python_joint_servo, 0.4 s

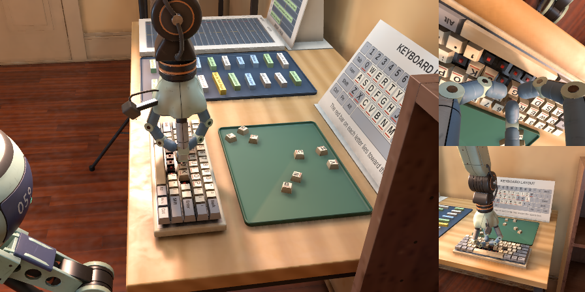R joints -2 15 132 0 22 -91, 323 16 38, 0 0 -100, -7 100 0, 16, tips 0 -15 133, 14 8 133, -14 9 133. Torso joints 211. Base. Camera 325 -637 480, 8 83 -55, 100 -9 1
arm.servo_j([-0.041, 0.267, 2.312, -0.006, 0.384, -1.597])
arm.gripper.move(0.016)
arm.move_thumb(0.000, -0.015, 0.133)
arm.move_index(0.014, 0.008, 0.133)
arm.move_middle(-0.014, 0.009, 0.133)
torso.move(0.211)
base.move(0.000, 0.000, 0.000)

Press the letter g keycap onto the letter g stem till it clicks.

arm.servo_j([-0.050, 0.266, 2.315, -0.010, 0.382, -1.585])
arm.gripper.move(0.001)
arm.move_thumb(0.000, -0.008, 0.133)
arm.move_index(0.006, 0.004, 0.133)
arm.move_middle(-0.007, 0.004, 0.133)
